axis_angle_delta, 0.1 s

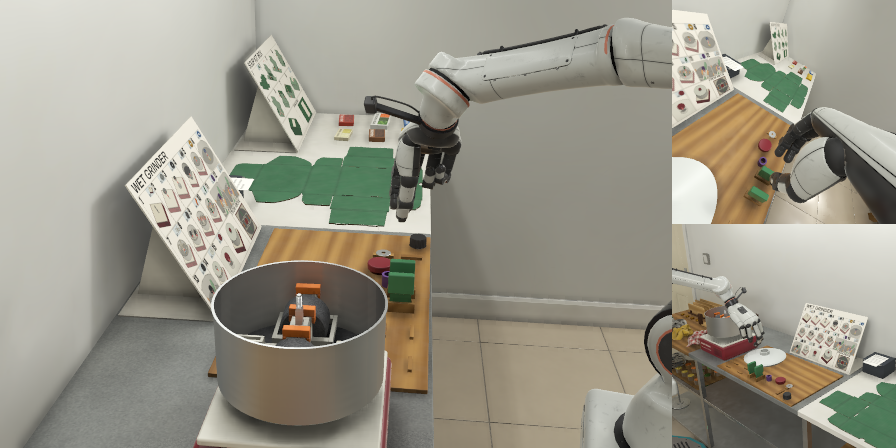R 535 -295 992, 14 6 -99, 23 -97 -2, 28, tips 21 42 177, 33 91 178, 9 91 178, -14 57 94, -30 56 85. Base. Camera 264 991 1541, 27 -87 -41, -95 -30 1

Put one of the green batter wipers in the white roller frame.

position: 0.0 -2.2 -4.7; rotation: -0.42 0.03 -0.91 3.3; gripper: 2.7; thumb: 0.0 0.0 0.0; index: 0.0 0.0 0.0; middle: 0.0 0.0 0.0; ring: 0.0 0.0 0.0; little: 0.0 -0.1 0.0
base: 0.0 0.0 0.0
